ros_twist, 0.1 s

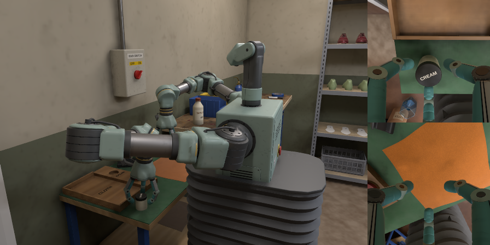R 435 -165 124, 0 -1 -100, -89 -45 0, 58, tips 0 -37 147, 32 19 146, -32 19 146. L 371 165 45, 13 0 -99, 45 -89 6, 56, tips 0 36 147, 31 -18 146, -31 -18 146. Base. Camera -142 917 571, 40 -88 -27, -91 -41 -1

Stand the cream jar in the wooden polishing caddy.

right_twist: {linear: {x: 0.000, y: 0.000, z: 0.000}, angular: {x: 0.00, y: 0.00, z: 0.00}}
right_gripper: {position: 0.058}
right_thumb: {thumb_x: 0.000, thumb_y: 0.000, thumb_z: 0.000}
right_index: {index_x: 0.000, index_y: 0.000, index_z: 0.000}
right_middle: {middle_x: 0.000, middle_y: 0.000, middle_z: 0.000}
left_twist: {linear: {x: 0.000, y: 0.000, z: 0.000}, angular: {x: 0.00, y: 0.00, z: 0.00}}
left_gripper: {position: 0.051}
left_thumb: {thumb_x: 0.000, thumb_y: -0.043, thumb_z: 0.000}
left_index: {index_x: -0.033, index_y: 0.022, index_z: -0.001}
left_middle: {middle_x: 0.029, middle_y: 0.026, middle_z: -0.001}
cmd_vel: {linear: {x: 0.000, y: 0.000}, angular: {z: 0.00}}
